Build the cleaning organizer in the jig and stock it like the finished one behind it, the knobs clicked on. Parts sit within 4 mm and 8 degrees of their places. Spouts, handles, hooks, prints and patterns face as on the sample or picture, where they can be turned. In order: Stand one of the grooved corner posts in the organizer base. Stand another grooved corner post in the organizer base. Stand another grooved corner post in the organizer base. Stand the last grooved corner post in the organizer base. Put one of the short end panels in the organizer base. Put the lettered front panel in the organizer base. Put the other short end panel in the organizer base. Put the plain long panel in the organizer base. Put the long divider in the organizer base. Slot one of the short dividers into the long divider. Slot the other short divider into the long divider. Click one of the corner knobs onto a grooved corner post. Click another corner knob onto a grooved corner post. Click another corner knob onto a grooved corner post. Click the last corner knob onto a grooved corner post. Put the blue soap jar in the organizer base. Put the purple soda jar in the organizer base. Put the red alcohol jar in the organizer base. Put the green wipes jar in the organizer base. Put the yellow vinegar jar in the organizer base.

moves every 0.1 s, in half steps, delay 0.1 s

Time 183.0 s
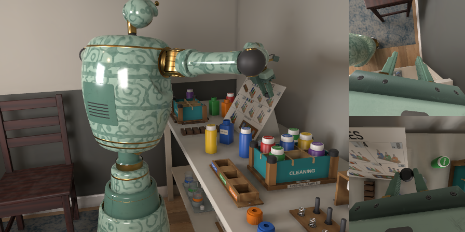C516 R602573589538590520545501411031e562525507 L419585730470595504515500599045e368529694

R422528616e559534608
R425528614e549526618
R424528616e539524623
R422528616
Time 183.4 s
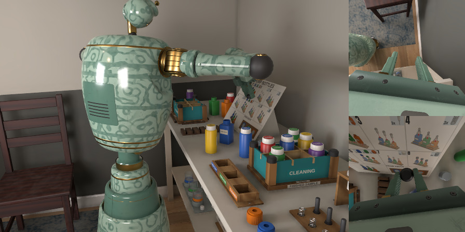C516 R587579613538590520545501411031e575531531 L419585730470595504515500599045e368529694

R423528614
R423526612
R423528614
R423528614
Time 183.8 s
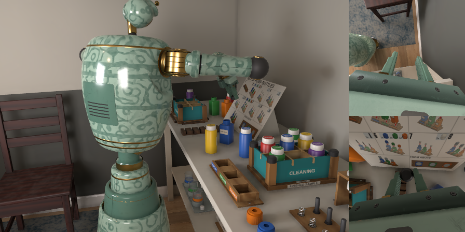C516 R572585637538590520545501411031e578536561 L419585730470595504515500599045e368529694

R423528612
R423528610502500500500
R425528612
R425528610
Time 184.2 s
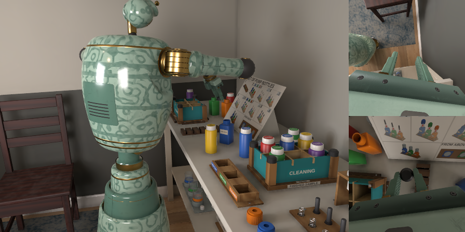C516 R559590657539590520545500410031e570540589 L419585730470595504515500599045e368529694

R431526601
R438522590
R454518566
R469512544
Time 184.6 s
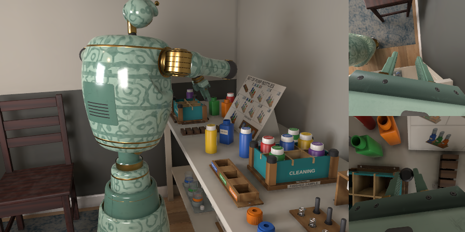C516 R544596680539590519544500410031e554543609 L419585730470595504515500599045e368529694

R485506520
hold
hold
hold
